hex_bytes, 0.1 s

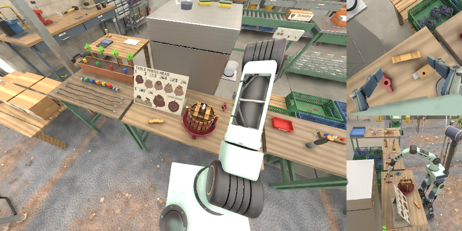R 529 670 576, 25 92 30, 77 0 -64, 137. Base. Camera 1540, 0 82 57, 100 0 0

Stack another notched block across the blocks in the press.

81482788E8037FD82B02B800800800
